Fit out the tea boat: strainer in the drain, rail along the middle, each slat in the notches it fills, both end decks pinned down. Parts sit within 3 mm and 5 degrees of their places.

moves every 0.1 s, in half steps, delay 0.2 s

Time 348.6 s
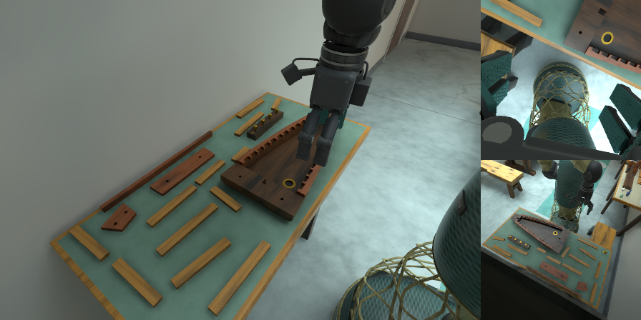C542 R540573346499600500547500588112e627474419

hold
B504500506
B514500521
R496502499 B526501538
B533501549
B533501549
B528501541
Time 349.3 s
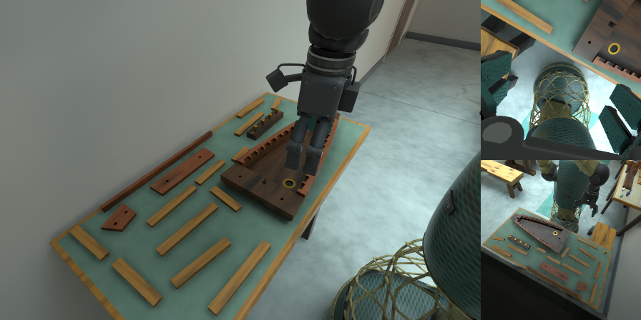C542 R529573337499600500538500593112e608474418

B517501525
B506500510
B501500505
R504498501 B500500506
hold
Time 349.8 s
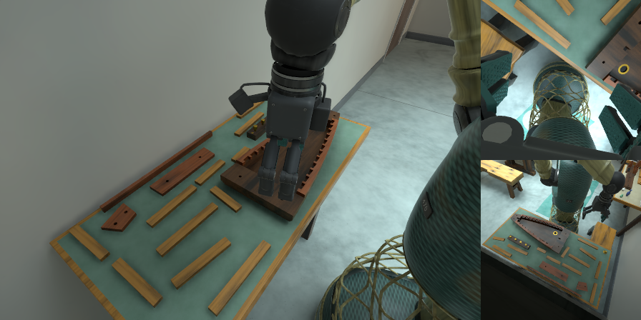C542 R521572327499600500529500596112e593474415

hold
hold
hold
hold
hold
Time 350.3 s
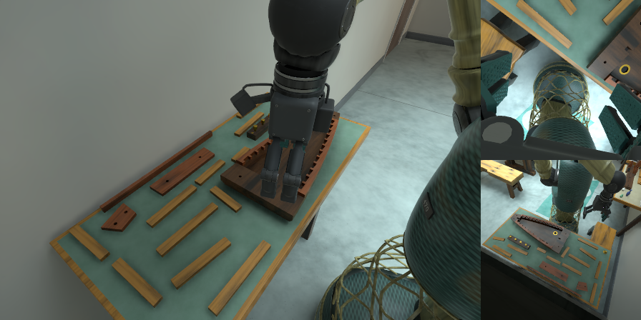C542 R521573327499600500529500596112e592474415

hold
R492510492500500500460
R480522482500500500460
R464538467500500500460
R451552454500500500460e442526450
R443562445500500500461e431534440
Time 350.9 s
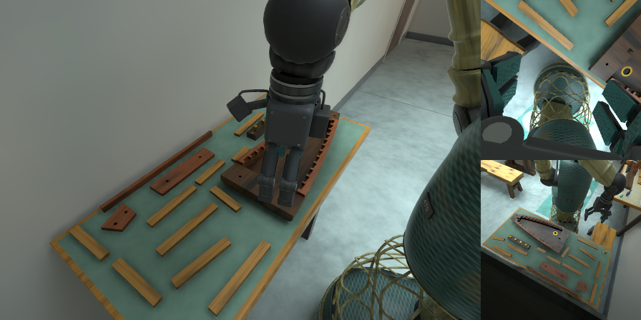C542 R518576324499600500529500596075e587476410

R440568442e428538436
R440568442e432542435
R438568442e434546435
R438568444e438550436
R440566444500500502500e441552437
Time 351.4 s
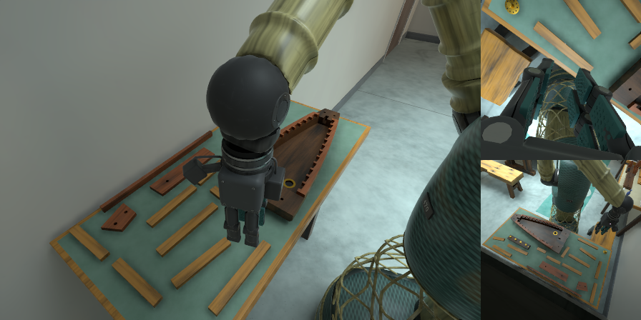C542 R500595308500600501529499596030e568488392

R443564445e445556438
R443562447e450556442
R448560452e455554447
R453556457e460552451
R461552462e466548458
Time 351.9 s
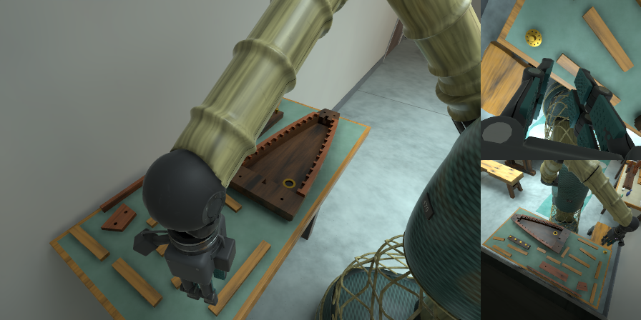C542 R484613293501600501529499596030e553503376

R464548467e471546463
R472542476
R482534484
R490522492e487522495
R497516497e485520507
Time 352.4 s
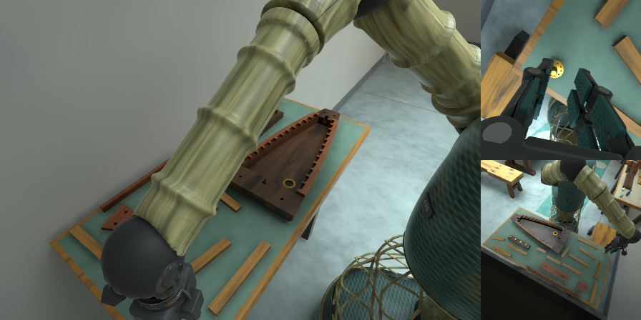C542 R476625285500600501529499596030e546515367

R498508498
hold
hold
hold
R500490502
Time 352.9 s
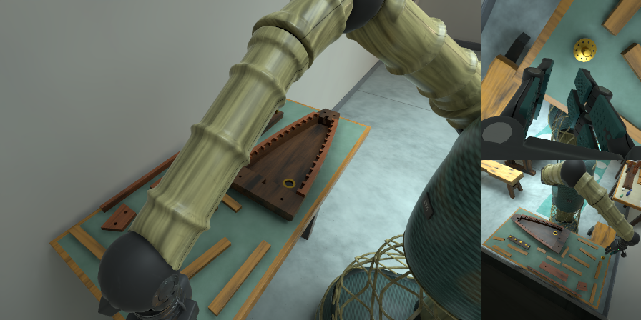C542 R475628284500600501529499596030e544517367

R497480505
R479476517
R460480533500502500500
R452500542e485520526
R454518541
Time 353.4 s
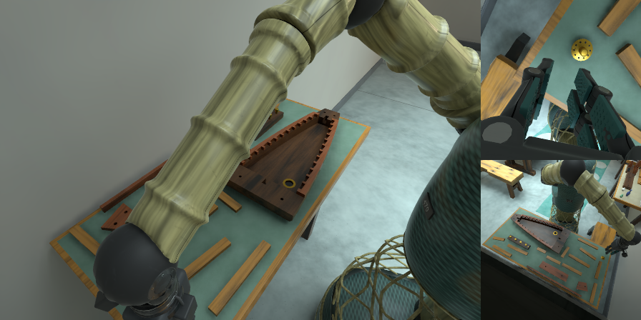C542 R472623287499600501529499596030e544517370

R467530528
R485528514500500502500
R497518503
R500508500
hold
